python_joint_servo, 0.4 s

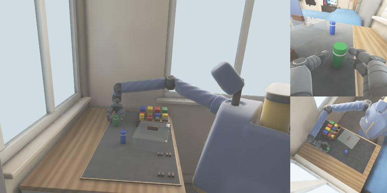R joints 102 14 -114 58 -67 89 98, 830 70 60, -65 67 -36, 71 70 4, 52, tips 0 -38 177, 15 37 178, -15 36 179. Torso joints 391. Base. Camera -148 1041 672, 57 -77 -30, -79 -61 4
arm.servo_j([1.779, 0.243, -1.985, 1.016, -1.173, 1.559, 1.717])
arm.gripper.move(0.052)
arm.move_thumb(0.000, -0.038, 0.177)
arm.move_index(0.015, 0.037, 0.178)
arm.move_middle(-0.015, 0.036, 0.179)
torso.move(0.391)
base.move(0.000, 0.000, 0.000)

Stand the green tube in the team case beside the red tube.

arm.servo_j([1.883, 0.253, -1.953, 1.108, -1.227, 1.316, 1.771])
arm.move_middle(-0.015, 0.037, 0.178)
